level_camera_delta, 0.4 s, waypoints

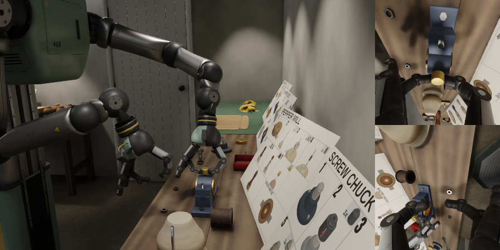R -99 313 773, 39 92 4, -91 37 20, 28, tips 0 -25 129, 23 102 129, 0 21 130, -23 102 129. L 37 341 872, -9 95 -31, 98 3 -20, 16, tips 0 18 129, 23 -87 141, 0 -16 130, -23 -77 146. Base. Camera 435, -1 21 98, 100 4 0

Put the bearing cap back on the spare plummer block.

R501501500500500500501t500502499i500501500m500501500r500501500 L500502501500500500485t500488492i500499498m500521486r500500500 B500500500
